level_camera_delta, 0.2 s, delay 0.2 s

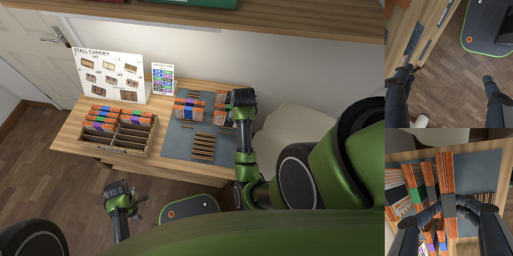R 196 715 453, 0 100 1, -18 1 -98, 20, tips 0 -19 145, 12 19 146, -12 19 147. L -278 918 60, -6 98 16, 35 17 -92, 126, tips 0 75 145, 12 -74 147, -12 -74 147. Base. Head -15 62. Camera 904, 0 88 47, 100 0 0

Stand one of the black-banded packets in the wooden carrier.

R440446499499502500485t500510496i500492497m500491497 L500500500500500500500 B500500500
